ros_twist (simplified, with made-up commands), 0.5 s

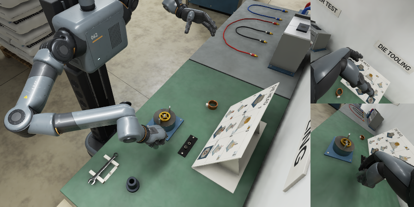R 520 -201 119, 2 -1 -100, 38 92 0, 15, tips 16 33 122, 25 63 124, 6 65 124, -13 42 57. L 467 229 405, 61 -75 -27, -78 -62 -3, 96, tips 17 13 122, 29 -106 123, 6 -107 125, -18 -107 121. Base. Camera 812 -577 918, -39 52 -76, 82 57 -3

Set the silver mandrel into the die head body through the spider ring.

right_twist: {linear: {x: -0.085, y: 0.210, z: 0.057}, angular: {x: -0.01, y: -0.01, z: 0.72}}
right_gripper: {position: 0.000}
right_thumb: {thumb_x: 0.000, thumb_y: 0.000, thumb_z: 0.000}
right_index: {index_x: 0.000, index_y: 0.000, index_z: 0.000}
right_middle: {middle_x: 0.000, middle_y: 0.000, middle_z: 0.000}
right_ring: {ring_x: 0.000, ring_y: 0.000, ring_z: 0.000}
left_twist: {linear: {x: 0.000, y: 0.000, z: 0.000}, angular: {x: 0.00, y: 0.00, z: 0.00}}
left_gripper: {position: 0.096}
left_thumb: {thumb_x: 0.000, thumb_y: 0.000, thumb_z: 0.000}
left_index: {index_x: 0.000, index_y: 0.000, index_z: 0.000}
left_middle: {middle_x: 0.000, middle_y: 0.000, middle_z: 0.000}
left_ring: {ring_x: 0.000, ring_y: 0.000, ring_z: 0.000}
cmd_vel: {linear: {x: 0.000, y: 0.000}, angular: {z: 0.000}}
